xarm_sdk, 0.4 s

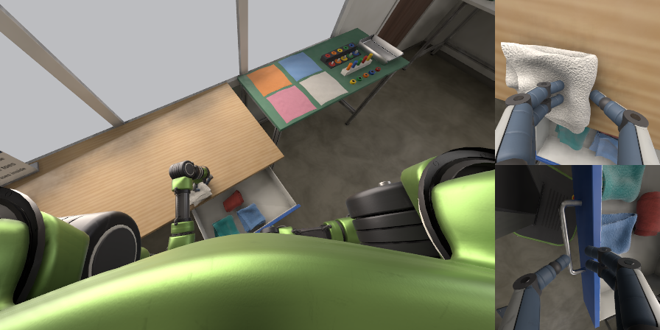R 74 -87 798, 26 13 -96, 86 42 30, 22, tips 0 -20 146, 12 19 147, -12 19 147. L 368 210 823, -11 18 -98, 50 -84 -21, 38, tips 0 27 146, 12 -28 147, -12 -28 146. Base. Head -5 66. Camera 90 -6 1663, 41 -4 -91, -9 -100 0
right.set_servo_cartesian([74.1, -87.3, 797.6, 162.8, -0.2, 116.1])
right.set_gripper_position(146)
right.move_thumb(0.0, -19.8, 145.7)
right.move_index(11.5, 19.0, 146.8)
right.move_middle(-11.5, 19.0, 146.8)
left.set_servo_cartesian([368.5, 210.1, 822.7, -168.0, 0.0, 31.1])
left.set_gripper_position(256)
left.move_thumb(0.0, 27.4, 145.6)
left.move_index(11.5, -27.7, 146.6)
left.move_middle(-11.5, -27.8, 146.5)
base.move(0.0, 0.0, 0.0)
head.move(-5.0, 65.9)

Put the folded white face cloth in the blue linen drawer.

right.set_servo_cartesian([74.4, -87.1, 797.6, 162.8, -0.2, 116.1])
right.set_gripper_position(149)
right.move_thumb(0.0, -19.3, 145.7)
right.move_index(11.5, 18.6, 147.3)
right.move_middle(-11.5, 19.4, 146.9)
left.set_servo_cartesian([363.7, 217.5, 821.7, -162.8, 0.1, 31.1])
left.set_gripper_position(155)
left.move_thumb(0.0, 19.3, 145.6)
left.move_index(11.5, -19.3, 146.4)
left.move_middle(-11.5, -20.4, 146.3)
base.move(0.1, 0.0, 0.0)
head.move(-4.9, 65.9)
